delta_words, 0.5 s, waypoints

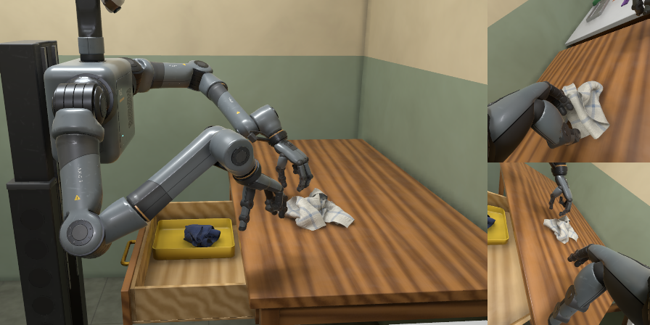R 45 458 1069, 1 100 1, 73 -2 68, 96, tips 17 -13 122, 29 106 123, 6 107 124, -13 41 67. L 154 489 1402, 2 100 -1, -85 2 52, 38, tips 17 -19 123, 26 -74 124, 6 -74 124, -13 -40 67. Base. Camera 1376, 0 29 96, 100 -1 0

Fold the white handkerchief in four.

R right 0t500500500i500500500m500500500r500500500 L right 42 down 17 away 13 tipaway 0 open 1t500500500i500500500m500500500r500500500 B500500500
